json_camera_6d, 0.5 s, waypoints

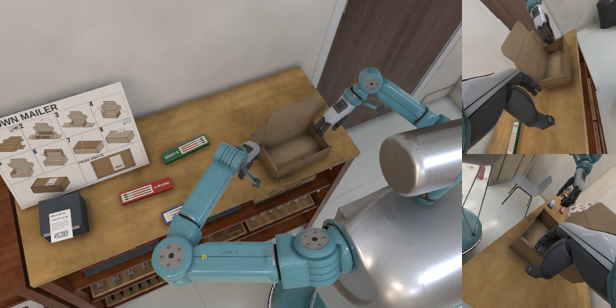R 333 -80 1317, -6 50 86, -89 37 -28, 39, tips 16 19 124, 21 74 125, 4 71 123. L 52 38 1184, -3 50 87, -48 75 -45, 62, tips 15 -8 124, 21 -85 125, 4 -85 125. Base. Camera 1964, 3 -50 -87
{"right": {"position": [0.333, -0.080, 1.317], "rotation": [0.458, 0.784, -0.419, -0.887, 0.370, -0.277], "gripper": 0.039, "thumb": [0.016, 0.019, 0.124], "index": [0.021, 0.074, 0.125], "middle": [0.004, 0.071, 0.123]}, "left": {"position": [0.052, 0.038, 1.184], "rotation": [0.879, 0.428, -0.213, -0.477, 0.754, -0.452], "gripper": 0.062, "thumb": [0.015, -0.008, 0.124], "index": [0.021, -0.085, 0.125], "middle": [0.004, -0.085, 0.125]}, "base": [0.000, 0.000, 0.000]}

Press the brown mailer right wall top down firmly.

{"right": {"position": [0.359, -0.101, 1.291], "rotation": [0.279, 0.835, -0.475, -0.960, 0.224, -0.171], "gripper": 0.066, "thumb": [0.016, 0.009, 0.124], "index": [0.021, 0.086, 0.125], "middle": [0.004, 0.089, 0.126]}, "left": {"position": [-0.035, 0.051, 1.190], "rotation": [0.966, 0.237, -0.102, -0.256, 0.830, -0.496], "gripper": 0.063, "thumb": [0.015, -0.009, 0.124], "index": [0.021, -0.085, 0.125], "middle": [0.004, -0.085, 0.125]}, "base": [0.000, 0.000, 0.000]}
